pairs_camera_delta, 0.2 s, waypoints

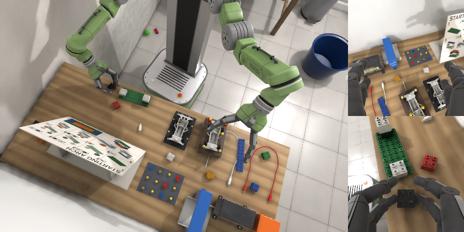R -311 -148 1153, 46 63 63, -60 74 -30, 25, tips 18 -20 146, 18 21 147, -18 23 147, -18 -23 147. L 181 86 752, -50 72 48, -75 -64 19, 126, tips 18 74 147, 18 -74 147, -18 -74 147, -18 74 147. Base. Camera 1088, 5 -34 -94

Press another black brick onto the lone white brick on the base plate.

R: position x=+14 y=-5 z=-25 rotation rx=+0.3 ry=-1.5 rz=-3.9 grip=+1 thumb thumb_x=+0 thumb_y=+0 thumb_z=+0 index index_x=+0 index_y=+0 index_z=+0 middle middle_x=+0 middle_y=-2 middle_z=+0 ring ring_x=+0 ring_y=+2 ring_z=+0 | L: position x=+0 y=+0 z=+0 index index_x=+0 index_y=+0 index_z=+0 middle middle_x=+0 middle_y=+0 middle_z=+0 ring ring_x=+0 ring_y=+0 ring_z=+0
